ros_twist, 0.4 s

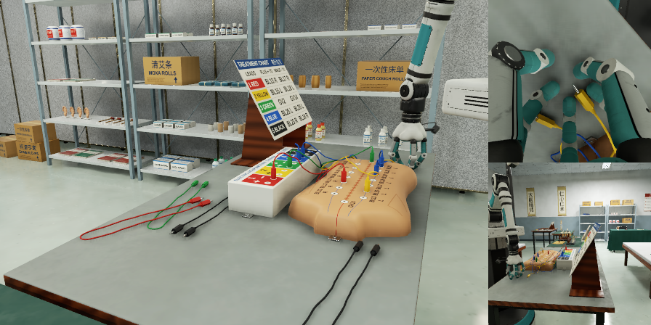R 488 10 15, 0 0 -100, -50 87 0, 51, tips 0 -40 147, 19 -6 147, 18 24 146, -18 25 146, -20 -7 147. Base. Camera -565 947 395, 91 -31 -27, -32 -95 -1

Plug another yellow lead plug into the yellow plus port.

twist: {linear: {x: 0.000, y: 0.001, z: 0.029}, angular: {x: 0.00, y: 0.00, z: 0.00}}
gripper: {position: 0.053}
thumb: {thumb_x: 0.000, thumb_y: 0.000, thumb_z: 0.000}
index: {index_x: 0.000, index_y: 0.000, index_z: 0.000}
middle: {middle_x: 0.000, middle_y: 0.000, middle_z: 0.000}
ring: {ring_x: 0.000, ring_y: 0.000, ring_z: 0.000}
little: {little_x: 0.000, little_y: 0.000, little_z: 0.000}
cmd_vel: {linear: {x: 0.000, y: 0.000}, angular: {z: 0.000}}
